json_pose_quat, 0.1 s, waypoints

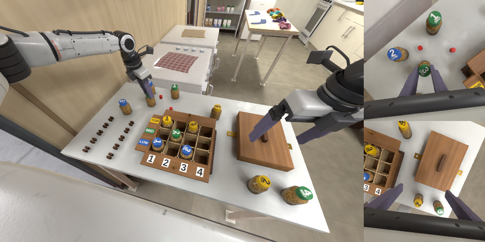R 397 -199 188, 11 2 -99, 21 -98 0, 128. L 605 322 79, 16 -8 -98, -50 -87 -1, 34. Base. Head 15 51. Camera 143 20 500, 61 16 -78, 26 -97 0
{"right": {"position": [0.397, -0.199, 0.188], "rotation": [0.005, -0.993, -0.103, -0.054], "gripper": 0.128}, "left": {"position": [0.605, 0.322, 0.079], "rotation": [0.021, 0.962, -0.259, 0.087], "gripper": 0.034}, "base": [0.000, 0.000, 0.000], "head": [0.260, 0.892]}

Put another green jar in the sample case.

{"right": {"position": [0.398, -0.199, 0.188], "rotation": [0.006, -0.993, -0.106, -0.056]}, "left": {"position": [0.602, 0.317, 0.103], "rotation": [0.025, 0.962, -0.258, 0.085], "gripper": 0.031}, "base": [0.000, 0.000, -0.001], "head": [0.242, 0.890]}
